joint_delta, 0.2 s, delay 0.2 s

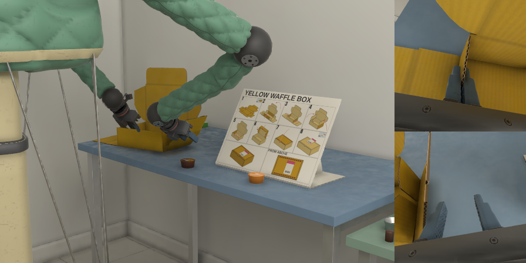R joints 63 10 -123 101 -9 -71 -69, 593 190 73, 76 34 -56, 41 -91 0, 46. L joints 32 77 -88 111 -7 -48 -66, 529 563 43, 61 23 -76, 38 -92 2, 2. Torso joints 931. Base. Camera -364 -1690 509, 46 87 -19, 88 -47 -1

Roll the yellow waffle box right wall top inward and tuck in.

R540457547494728525403501 L488490501494450473525498
